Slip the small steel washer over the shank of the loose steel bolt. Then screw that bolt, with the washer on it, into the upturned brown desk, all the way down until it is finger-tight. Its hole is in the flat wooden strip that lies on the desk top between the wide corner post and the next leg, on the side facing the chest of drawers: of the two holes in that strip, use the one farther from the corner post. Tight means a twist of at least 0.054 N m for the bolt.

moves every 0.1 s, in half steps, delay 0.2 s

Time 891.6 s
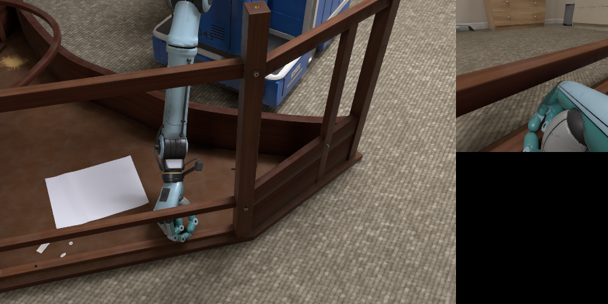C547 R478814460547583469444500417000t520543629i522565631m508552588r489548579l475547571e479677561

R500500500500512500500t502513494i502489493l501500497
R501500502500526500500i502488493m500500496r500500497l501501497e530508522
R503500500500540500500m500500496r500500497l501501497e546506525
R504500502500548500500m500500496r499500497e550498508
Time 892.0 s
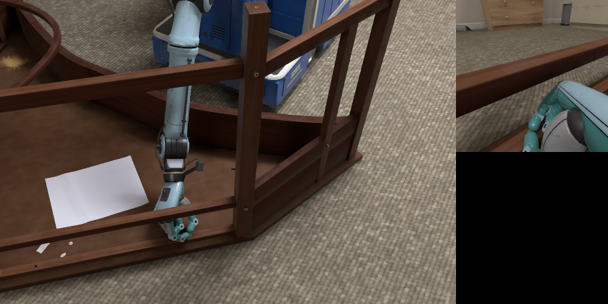C547 R478814460545583467441500419000t521544628i522565630m508552584r489548575l475547568e479677561

R504500502500550500500m500500496r499500497l500500497e550488486
R504500502501550502500m500500496r500501497
R504500502501554502500t502513493m500500497r500501497l500501497
R506500501501560502500m500501497r500501497
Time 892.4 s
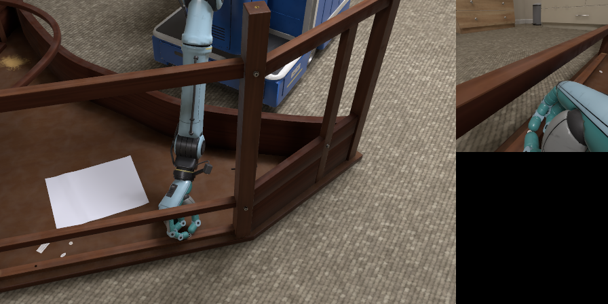C547 R478814460536582456422500437000t520544628i522565630m508552578r488548571l475548564e487676563

R506500501501564502500
R506500501501566502500r500502499l500501499
R506500501501558502500
R503500500501540502500
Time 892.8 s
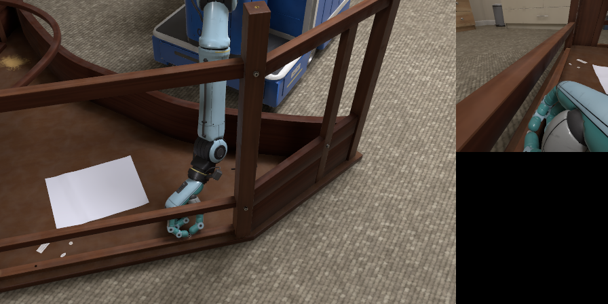C547 R478814460519582447406500467000t520543628i522565630m508553575r488549568l474549562e496674557

Rr499501499
hold
hold
hold
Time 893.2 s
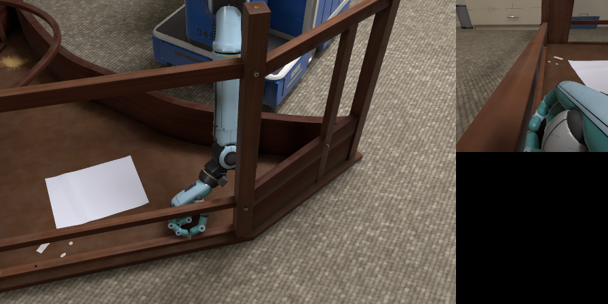C547 R478814461507583444401500488000t520543628i522565630m508553575r488551567l474550561e503675554

Rt501509496i501492496
Rt500502499i500498499
Rt500499500i500501500
R499500498500496500500
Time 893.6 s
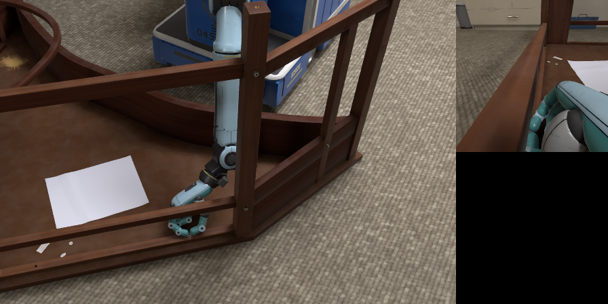C547 R478814461506583444401500489000t520543628i522565630m508553575r488551567l474550561e503675553

R498500497500474500500t500499500i500502500e475500517
R496498495500452500500t500498500i500502500
R493500498500438500500t500495500i500504500
R494500499499440498500
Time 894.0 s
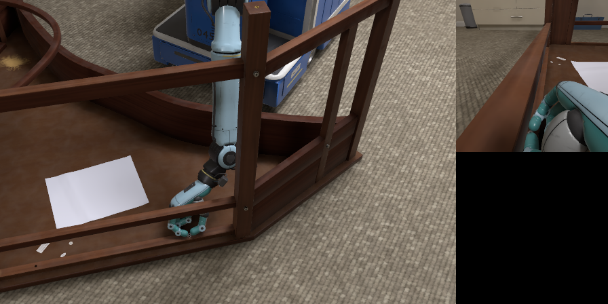C547 R478814460510583445402500481000t520542628i522566630m508553575r488551567l474550561e503675554

R497502500500444497500t500498500i499504500m500499504r500499502l500498502
R497500500500448497500t500502500m500498508r500499504l501498504
R496498498499448498500t501503500i500501500m500498509r500499504l501497504e451516534
R494500499500448500500m499500507r500498508l501499506e448510516
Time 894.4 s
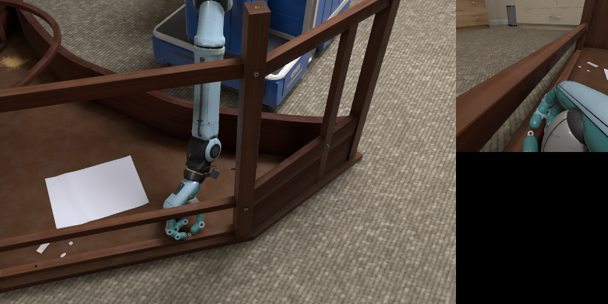C547 R478814460528583452414500450005t520538628i522571630m508552577r488550568l474549562e493676560

R496500498500448500500m499501504e445502492
R497500500500450500500m500500503r500499505l500500504e444496478
R498500501500456497500m500500503r500500503
Rl500500502
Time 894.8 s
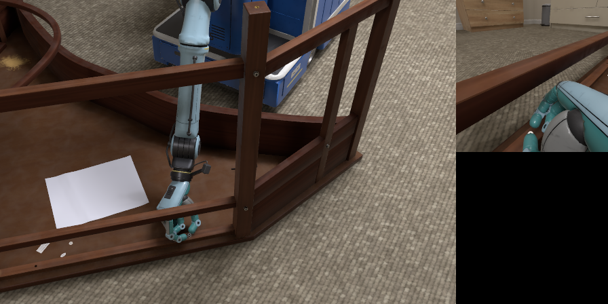C547 R478814460540583462432499427003t521541628i522571630m507552586r488548576l474547569e485677564

Rm500501501l501500501
hold
hold
hold
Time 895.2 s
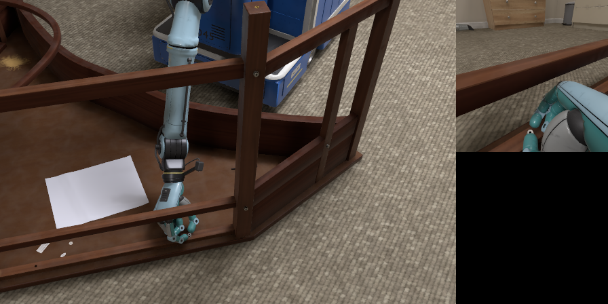C547 R478814460546583469444500417003t521541628i522571630m507552588r488548579l475547571e479677561

Rt500503500i500496500
Rt500505500i500494500
hold
Rt500500499i501494499
Rt500500499i500498499
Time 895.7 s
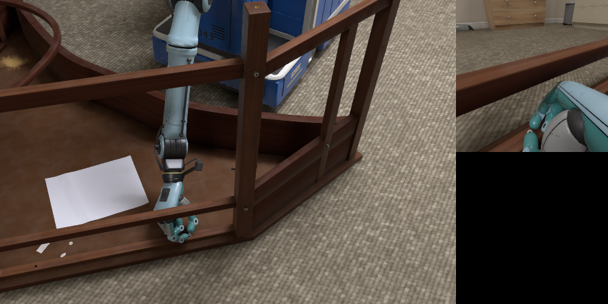C547 R478814460547583469444500417000t521543628i522568630m508552588r488548579l475547571e479677560

R500500497500502500500t501505497i501495497m500500498r500500498l500500499
Rt502511494i502492494m500500496r500500496l500500497
R500500500500504500500t501513493i502489493l501500497
R500500500500518500500m500500496r500500496l501501497
R501500502500534500500t502513493m500500496r500500497l501501497e538510528
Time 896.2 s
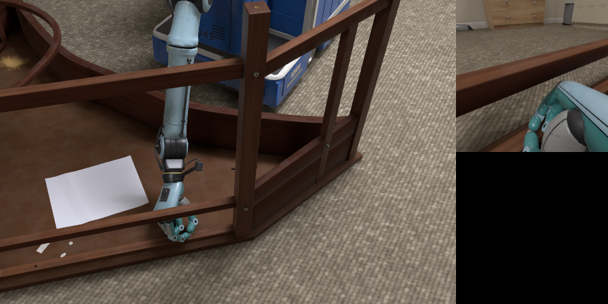C547 R478814460547583469444500417000t521544628i522565630m508552586r488548577l475547569e479677561

R504500502500544500500m500500496r500500497l501501497e549504523
R504500502500548500500m500500496r500501497l500500497e551494503
R504500502500548500500e549486481
R504500502501552502500m500500496r500501497l500500497
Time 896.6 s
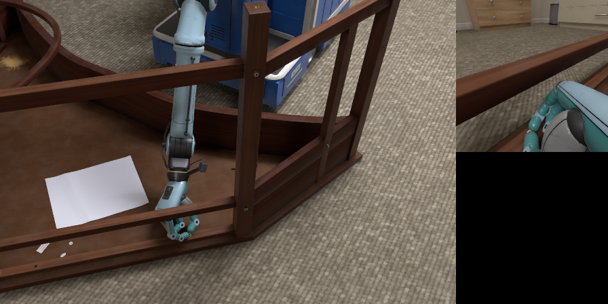C547 R478814460542583462432500427000t520544628i522565630m508552581r488548573l475548565e483677563

R506500501501556502500
R506500501501562502500m500501497r500501497l500501498
R506500501501564502500
R506498501501566502500
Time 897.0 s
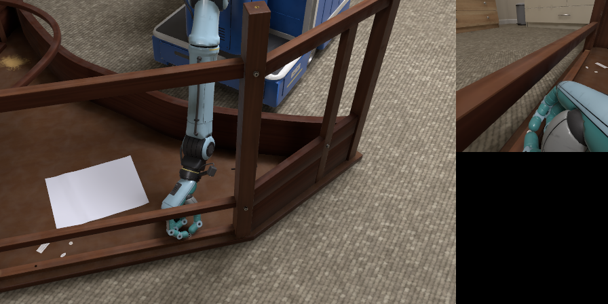C547 R478814460529582452414501449000t520543628i522565630m508552576r488549569l475548562e492675560

R504500499501552502500r499502499l500501499
R503500500501532502500
hold
hold
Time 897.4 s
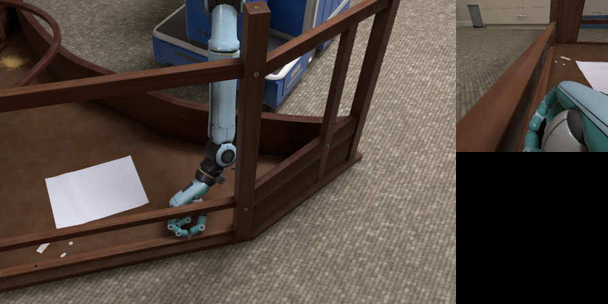C547 R478814461510582444401501483000t520543628i522565630m508553575r488550567l474549561e502675554

R499500498
hold
Rt502510496i502492496
Rt500503499i500498499
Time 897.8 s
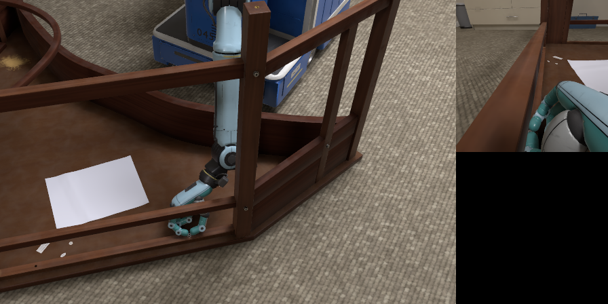C547 R478814461506583444401500489000t521543628i522565630m508553575r488551567l474550560e503675554

Rt500499500i500501500
hold
R499500498500494500500t500498500i500502500
R498498497500472500500t500498500e474498518
R495498497500450500500t500497500i499505500m500499504r500499502l500499502
R493500498500438500500t500498500m500499507r500499505l501498506
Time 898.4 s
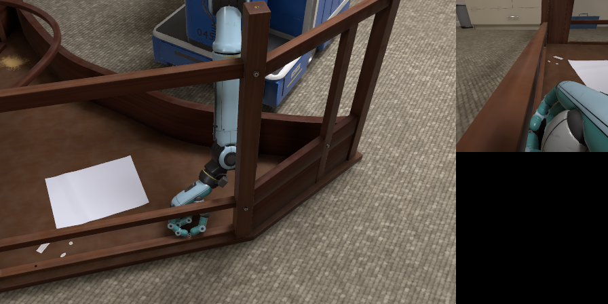C547 R478815460507583445401500487000t520542628i522567630m508553575r488551567l474550560e503675554

R496500501500440500500t501500500m500500507r501496506l501498504
R497500500499444498500t500501500m500500504r500498507l501499507
R497500500499446498500m500500503r500499506l501499505
R494500499499448498500m500500503l501499505e449516533
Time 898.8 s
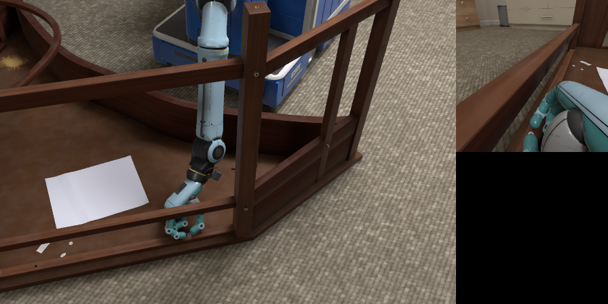C547 R478814460524583450410499456004t521540628i521571630m508552582r488548573l474547565e495675559

R496502501502450499500r500500502l500500502e448508511
R496502501502450499500m499500503r500500501l500500501e446496487
R497502500502450499500r500500501e446494477
R497500500500458497500m500500503
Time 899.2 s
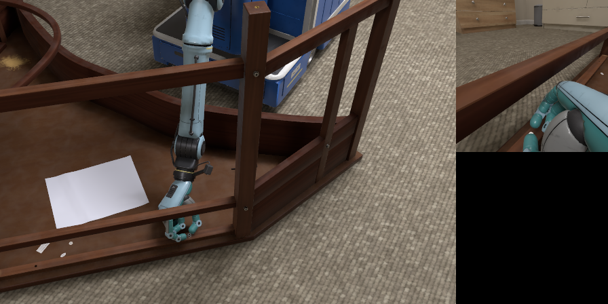C547 R478814459538583459427499431003t520541628i521571630m508552585r488548578l475546571e487678564

R498500501500472497500m500500502
hold
hold
R501500502
